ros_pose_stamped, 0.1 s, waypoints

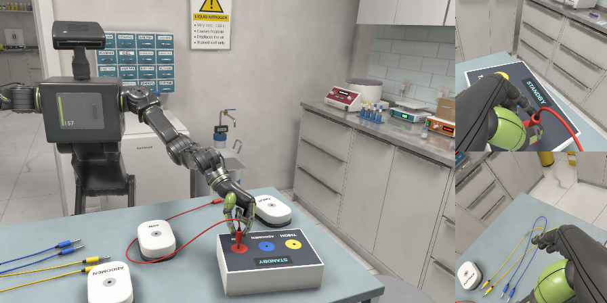R 469 -154 365, 43 69 -58, 66 -68 -32, 96, tips 15 -12 123, 21 106 124, 4 106 125, -13 107 122, -28 104 102. L 737 504 118, 71 -17 -69, -22 -97 1, 4, tips 15 -34 124, 16 -60 126, 7 -45 65, -10 -43 57, -22 -41 52. Base. Camera 1469 340 608, -92 16 -35, 16 99 3
right_pose: {position: {x: 0.4685, y: -0.1536, z: 0.3654}, orientation: {x: -0.847, y: -0.266, z: -0.349, w: 0.300}}
right_gripper: {position: 0.0960}
right_thumb: {thumb_x: 0.0149, thumb_y: -0.0120, thumb_z: 0.1231}
right_index: {index_x: 0.0211, index_y: 0.1056, index_z: 0.1242}
right_middle: {middle_x: 0.0039, middle_y: 0.1063, middle_z: 0.1253}
right_ring: {ring_x: -0.0126, ring_y: 0.1067, ring_z: 0.1216}
right_little: {little_x: -0.0282, little_y: 0.1043, little_z: 0.1022}
left_pose: {position: {x: 0.7366, y: 0.5038, z: 0.1181}, orientation: {x: 0.913, y: -0.102, z: 0.393, w: 0.049}}
left_gripper: {position: 0.0039}
left_thumb: {thumb_x: 0.0151, thumb_y: -0.0335, thumb_z: 0.1239}
left_index: {index_x: 0.0156, index_y: -0.0601, index_z: 0.1256}
left_middle: {middle_x: 0.0066, middle_y: -0.0448, middle_z: 0.0651}
left_ring: {ring_x: -0.0100, ring_y: -0.0425, ring_z: 0.0573}
left_little: {little_x: -0.0216, little_y: -0.0411, little_z: 0.0522}
base: {forward: 0.0000, left: 0.0000, turn_left: 0.000}

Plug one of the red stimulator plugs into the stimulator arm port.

right_pose: {position: {x: 0.4680, y: -0.1532, z: 0.3656}, orientation: {x: -0.847, y: -0.266, z: -0.350, w: 0.300}}
left_pose: {position: {x: 0.7364, y: 0.5045, z: 0.1168}, orientation: {x: 0.915, y: -0.101, z: 0.387, w: 0.051}}
left_gripper: {position: 0.0000}
left_thumb: {thumb_x: 0.0181, thumb_y: -0.0525, thumb_z: 0.1179}
left_index: {index_x: 0.0186, index_y: -0.0421, index_z: 0.1196}
left_middle: {middle_x: 0.0066, middle_y: -0.0449, middle_z: 0.0653}
left_ring: {ring_x: -0.0100, ring_y: -0.0425, ring_z: 0.0582}
left_little: {little_x: -0.0212, little_y: -0.0411, little_z: 0.0523}
